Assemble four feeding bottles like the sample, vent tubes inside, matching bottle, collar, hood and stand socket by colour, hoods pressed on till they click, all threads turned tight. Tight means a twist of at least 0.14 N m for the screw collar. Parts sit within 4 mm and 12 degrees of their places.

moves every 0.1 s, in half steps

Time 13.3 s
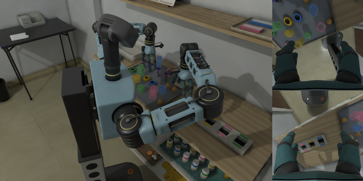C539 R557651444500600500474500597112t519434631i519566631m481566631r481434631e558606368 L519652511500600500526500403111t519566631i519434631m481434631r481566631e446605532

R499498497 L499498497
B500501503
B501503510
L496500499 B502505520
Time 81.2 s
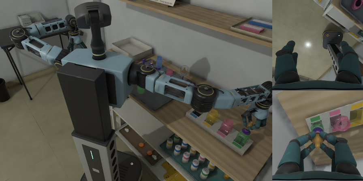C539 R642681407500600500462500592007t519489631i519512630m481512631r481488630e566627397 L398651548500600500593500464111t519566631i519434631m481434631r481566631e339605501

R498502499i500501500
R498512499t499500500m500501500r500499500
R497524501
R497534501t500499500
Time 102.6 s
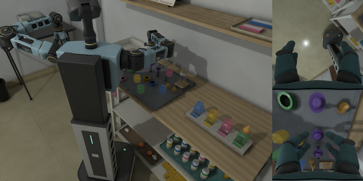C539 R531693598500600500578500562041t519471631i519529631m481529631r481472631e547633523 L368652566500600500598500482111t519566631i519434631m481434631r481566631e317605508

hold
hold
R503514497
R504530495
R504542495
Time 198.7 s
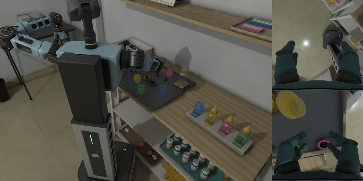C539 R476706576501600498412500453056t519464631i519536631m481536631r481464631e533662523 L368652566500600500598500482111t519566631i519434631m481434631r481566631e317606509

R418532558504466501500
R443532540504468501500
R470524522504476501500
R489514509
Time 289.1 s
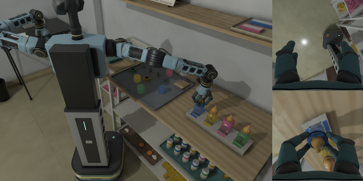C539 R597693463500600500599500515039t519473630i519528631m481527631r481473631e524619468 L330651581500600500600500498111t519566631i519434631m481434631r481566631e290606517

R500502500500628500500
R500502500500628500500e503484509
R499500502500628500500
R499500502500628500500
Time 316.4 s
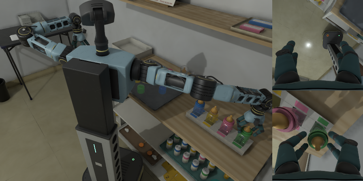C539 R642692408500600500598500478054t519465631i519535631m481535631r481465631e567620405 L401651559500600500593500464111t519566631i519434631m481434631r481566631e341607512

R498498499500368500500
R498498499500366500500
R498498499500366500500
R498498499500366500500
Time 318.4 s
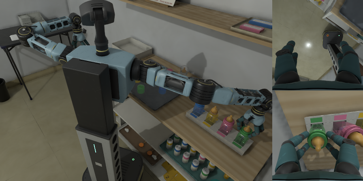C539 R642691407500600500445500584042t519472632i519530631m481529631r481470631e566623404 L401651559500600500593500464111t519566631i519434631m481434631r481566631e341607512

Rt500504499i500493499m500494499r500506499
Rt500510497i500484496m500485496r500516496
Rt500515495i500476493m500477493r500524492
Ri500476493m500476493r500524493
R497498501500508500500r500523493
R497498501500532500500r500522493
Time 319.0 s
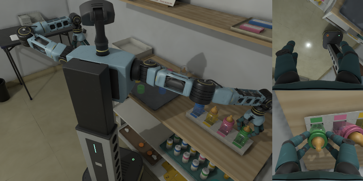C539 R642692407500600501446499584038t519474631i519528631m481528631r481472631e566623404 L401651559500600500593500464111t519566631i519434631m481434631r481566631e341607512

R498500499500560500500
R498500499500592500500
R498500499500616500500
R498500499500628500500
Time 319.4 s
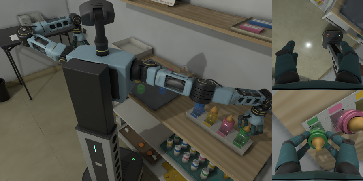C539 R642692407500600501490499599038t519474631i519528631m481528631r481472631e567623404 L401651559500600500593500464111t519566631i519434631m481434631r481566631e341607512

R498500499500632500500
R498500499500632500500
R498500499499634502500
R498500499499634502500
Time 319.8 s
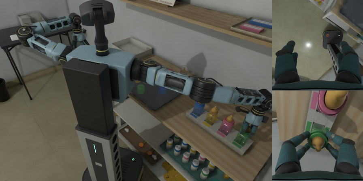C539 R642692407500600500563500578038t519474631i519528631m481528631r481472631e567621404 L401651559500600500593500464111t519566631i519434631m481434631r481566631e341607512

R498500499500634500500
R498500499500632500500
R498500499500632500500
R498500499500632500500
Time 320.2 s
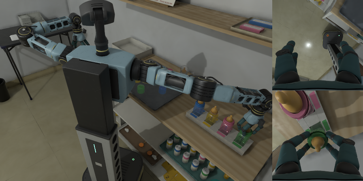C539 R642692407500600500600500510038t519474631i519528631m481528631r481472631e567620405 L401651559500600500593500464111t519566631i519434631m481434631r481566631e341607512

R498498499500634500500
R496498499500634500500
R498500499502634501500
R496500501502632501500
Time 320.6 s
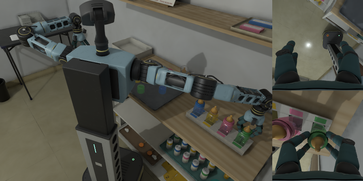C539 R642692407500600500577500436038t519474631i519528631m481528631r481472631e567619405 L401651559500600500593500464111t519566631i519434631m481434631r481566631e341607512

R497500501502632501500
R497498501500632500500
R498498499500634500500
R497500501500634500500
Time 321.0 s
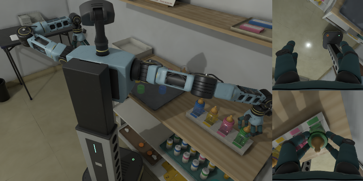C539 R642692407500600500508500400038t519474631i519528631m481528631r481472631e568618406 L401651559500600500593500464111t519566631i519434631m481434631r481566631e341607512

R497500501502634501500
R497498501502632501500
R498498499500628500500
R498498499500612500500
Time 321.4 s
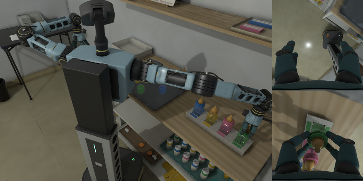C539 R642692407500600500435500424038t519474631i519528631m481528631r481472631e568616407 L401651559500600500593500464111t519566631i519434631m481434631r481566631e341607512

R498500499500588500500
R497498501500552500500
R498498499500524500500
hold
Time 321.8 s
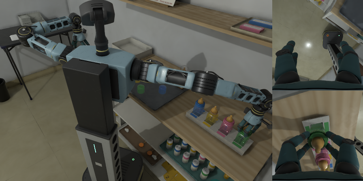C539 R642692407500600500411500454038t519474631i519528631m481528631r481472631e568616408 L401651559500600500593500464111t519566631i519434631m481434631r481566631e341607512

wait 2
Rt499509498i500484496m500485496r500515496
Rt500502499i500496499m500496499r500504499
Rt500498500i500502500m500502500r500498500
Rt500497500i500504500m500504500r500497500
Rt500494500i500506500m500506500r500494500
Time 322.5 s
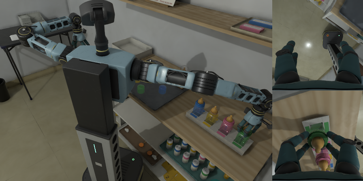C539 R642692407500600500411500455044t519471631i519531631m481531631r481470631e568616408 L401651559500600500593500464111t519566631i519434631m481434631r481566631e341607512

Rt500493500i500506500m500506500r500494500
Ri500503500m500504500r500496500
Rt499498500m500501500
R498498499501492498500
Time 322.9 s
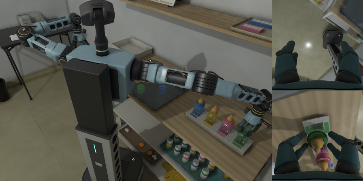C539 R642692407500600500411500455054t519465631i519535631m481535631r481465631e568616407 L401651559500600500593500464111t519566631i519434631m481434631r481566631e341607512

R498498499501470498500
R498498499500440500500
R498500499500408500500
R498500499500386500500
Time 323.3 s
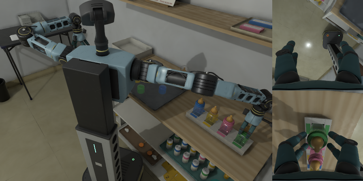C539 R642692407500600500434500425054t518465631i519535631m481535631r481465631e568616407 L401651559500600500593500464111t519566631i519434631m481434631r481566631e341607512

R497498501500374500500
R498498499500370500500
R498498499500370500500
R498498499500370500500
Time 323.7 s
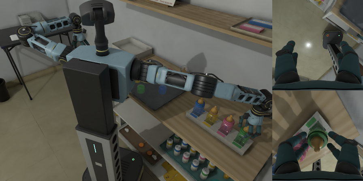C539 R642692407500600500504500400054t518465631i519535631m481535631r481465631e568618406 L401651559500600500593500464111t519566631i519434631m481434631r481566631e341607512

R498498499500370500500
R498498499500370500500
R498498499501370498500
R498498499501370498500
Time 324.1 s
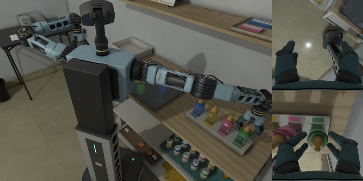C539 R642692407500600500573500432054t518465631i519535631m481535631r481465631e567619405 L401651559500600500593500464111t519566631i519434631m481434631r481566631e341607512

R498498499500370500500
R498498499500370500500
R498498499500370500500
R498498499500370500500
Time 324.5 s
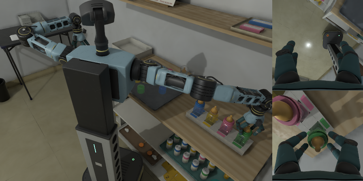C539 R642692407500600500600500502054t518465631i519535631m481535631r481465631e567620405 L401651559500600500593500464111t519566631i519434631m481434631r481566631e341607512

R498498499500370500500
R498498499500370500500
R498498499500368500500
R498498499500368500500
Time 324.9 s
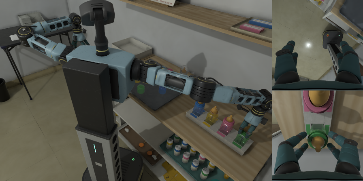C539 R642692407500600500569500572054t518465631i519535631m481535631r481465631e567621404 L401651559500600500593500464111t519566631i519434631m481434631r481566631e341607512

R498498499500370500500
R497498501500370500500
R497498501500370500500
R498498499500370500500
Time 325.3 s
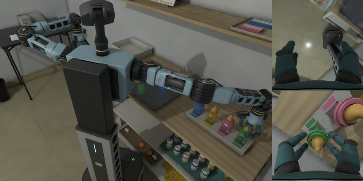C539 R642692407500600500499500600054t518465631i519535631m481535631r481465631e567622404 L401651559500600500593500464111t519566631i519434631m481434631r481566631e341607512

R498498499500370500500
R498498499501374498500
R498500499501390498500
R498500499501414498500
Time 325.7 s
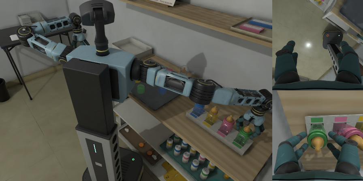C539 R642692407500600501434499575054t518465631i519535631m481535631r481465631e566623404 L401651559500600500593500464111t519566631i519434631m481434631r481566631e341607512

R498498499498448499500
R498498499
hold
Rt500505500i500495500m500495500r500505500
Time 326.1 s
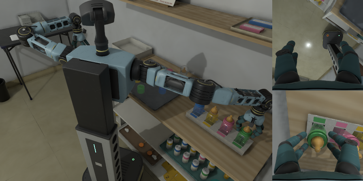C539 R642692407500600500423500564054t518465631i519535631m481535631r481465631e566623404 L401651559500600500593500464111t519566631i519434631m481434631r481566631e341607512

hold
Rt500505500i500495500m500495500
Rt500505500i500495500m500495500r500505500
Ri500495500m500495500
Rt500499500i500495500m500500501r500501500
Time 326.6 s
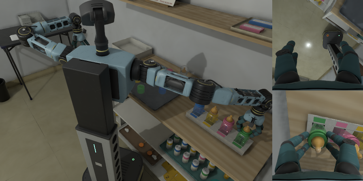C539 R642692407500600500423500564042t518471631i519529631m481530631r481470631e566623404 L401651559500600500593500464111t519566631i519434631m481434631r481566631e341607512

Rt500504499i500493499m500493499r500506499
Rt500510498i500485496m500484496r500515497
Rt500516496i500478493m500476492r500524493
Rt500515496i500478493
R498498499500508500500m500478493
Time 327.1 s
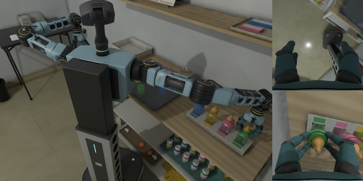C539 R642692407500600500423500564038t519473630i519527631m481527631r481472631e566623404 L401651559500600500593500464111t519566631i519434631m481434631r481566631e341607512

R498498499500530500500
R498500499500560500500
R498500499500594500500
R498500499500616500500
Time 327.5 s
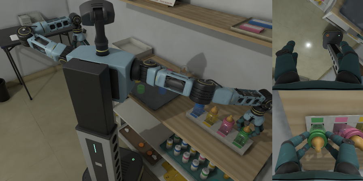C539 R642692407500600500445500583038t519473630i519527631m481527631r481472631e567623404 L401651559500600500593500464111t519566631i519434631m481434631r481566631e341607512

R497500501500628500500
R498500499500632500500
R498500499500632500500
R498500499500632500500
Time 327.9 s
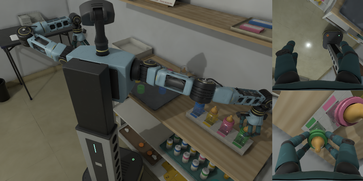C539 R642692407500600500519500598038t519473630i519527631m481527631r481472631e567622404 L401651559500600500593500464111t519566631i519434631m481434631r481566631e341607512

R498500499500634500500
R498500499500634500500
R498500499500634500500
R498500499500632500500
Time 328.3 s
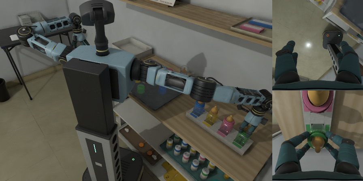C539 R642693407500600500577500564038t519473630i519527631m481527631r481472631e567621405 L401651559500600500593500464111t519566631i519434631m481434631r481566631e341607512

R498500499500632500500
R498500499500632500500
R498500499500634500500
R496500501500634500500
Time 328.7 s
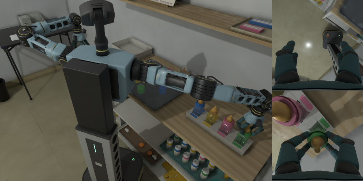C539 R642693407500600500598500480038t519473630i519527631m481527631r481472631e568620405 L401651559500600500593500464111t519566631i519434631m481434631r481566631e341607512

R496500501500634500500
R496500499500632500500
R498500499500632500500
R498500499500632500500
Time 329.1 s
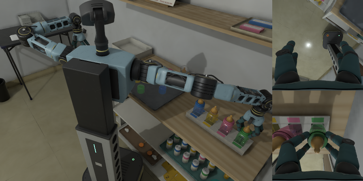C539 R642693407500600500555500416038t519473630i519527631m481527631r481472631e568619406 L401651559500600500593500464111t519566631i519434631m481434631r481566631e341607512

R497500501500634500500
R497498501500634500500
R497498501500634500500
R498500499500628500500
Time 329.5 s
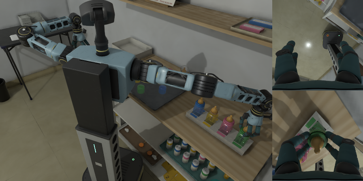C539 R642693407500600500479500402038t519473630i519527631m481528631r481472631e568617407 L401651559500600500593500464111t519566631i519434631m481434631r481566631e341607512

R498500499500612500500
R498498499500588500500
R498498499500554500500
hold
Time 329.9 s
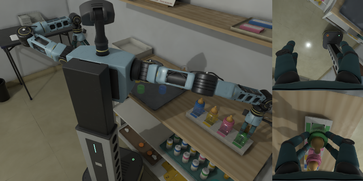C539 R642693407500600500431500427038t518473630i519527631m481528631r481473631e568616407 L401651559500600500593500464111t519566631i519434631m481434631r481566631e341607512

hold
hold
R497498501500506500500
R498498499500504500500t500510498i500484496m500483496r500516496
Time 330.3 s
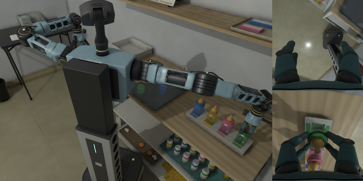C539 R642693407500600500431500427038t518473630i519527631m481528631r481473631e568616407 L401651559500600500593500464111t519566631i519434631m481434631r481566631e341607512

R498498499500504500500t500503500i500494499m500494499r500506499
Rt500499500i500501500m500501500r500499500
Rt500497500i500503500m500503500r500497500
Rt500495500i500505500m500505500r500495500
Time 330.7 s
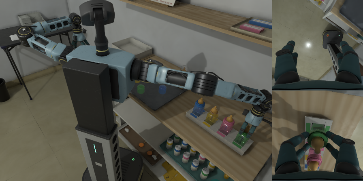C539 R642693407500600500432500427042t518471630i519529631m481530631r481470631e568617407 L401651559500600500593500464111t519566631i519434631m481434631r481566631e341607512

Rt500493500i500508500m500507500r500493500
Ri500508500r500493500
Ri500505500m500503500r500496500
R498496499i500502500r500499500
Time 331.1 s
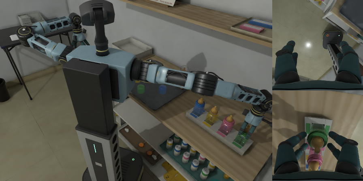C539 R642693407500600500430500428055t518464630i519536631m481536631r481464631e568617407 L401651559500600500593500464111t519566631i519434631m481434631r481566631e341607512

R498484499
R498468499
R498444499
R497426501501498498500t500500501
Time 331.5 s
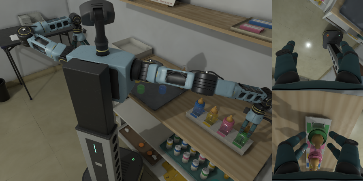C539 R642689407500600500430500429056t518464630i519537631m481536631r481464631e568615407 L401651559500600500593500464111t519566631i519434631m481434631r481566631e341607512

R493414508501488498500
R486412523500476500500
R478430548500464500500
R469454570500456500500
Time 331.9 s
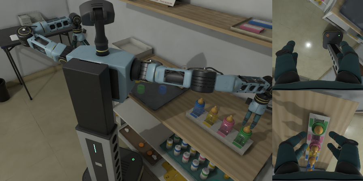C539 R640674411500600500438500421057t518464631i519537631m481536631r481464631e564609405 L401651559500600500593500464111t519566631i519434631m481434631r481566631e341607512

R463480587502452501500
R460498592501450503500
R459508594501450503500
R458516596502450501500
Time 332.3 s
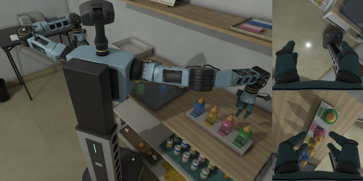C539 R634672426500600500464500407057t518464631i519537631m481536631r481464631e562606403 L401651559500600500593500464111t519566631i519434631m481434631r481566631e341607512

R456518595502452501500
R456518595502452501500e506510502
R455518593502452501500
R455518593502450501500
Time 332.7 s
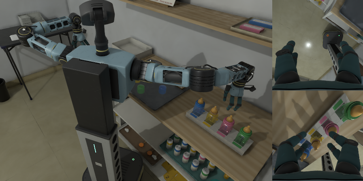C539 R627676443500600500492500400057t518464631i519537631m481536631r481464631e563607403 L401651559500600500593500464111t519566631i519434631m481434631r481566631e341606512

R456518591502450501500
R454518590500452500500
R452518590500452500500
R452518590502452501500
